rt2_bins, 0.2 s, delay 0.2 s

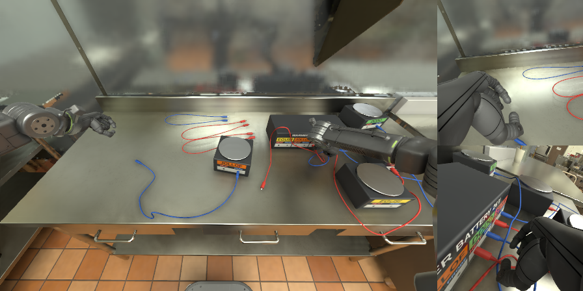R 614 -452 54, 38 -2 -93, -5 -100 0, 11, tips 15 23 91, 14 56 92, 5 37 62, -8 34 56, -17 32 50. L 561 361 209, 20 -50 -84, -94 -34 -2, 8, tips 15 -25 90, 15 -54 91, 5 -36 62, -8 -34 55, -18 -33 50. Base. Head 0 45. Camera 135 0 562, 71 0 -71, 0 -100 0

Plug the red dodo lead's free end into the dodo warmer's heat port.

0 128 128 128 128 128 128 221 128 128 128 128 128 128 128 128 128 128 128 128 128 128 128 128 128 128 128 128 128 229 128 128 128 128 128 128 128 128 128 128 128 128 128 128 128 128 128 128 128 128
